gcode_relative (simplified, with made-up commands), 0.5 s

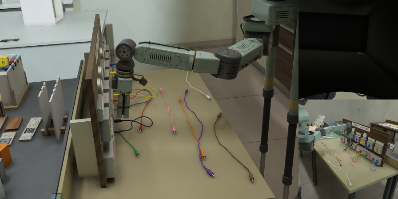R 836 231 85, 15 1 -99, 3 -100 0, 22. Base. Camera 837 1567 723, -7 -91 -41, -99 11 -7

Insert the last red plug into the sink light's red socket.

G91 G1 X-30.8 Y-4.9 Z29.6 A-0.1 B0.7 C32.6 S22.0
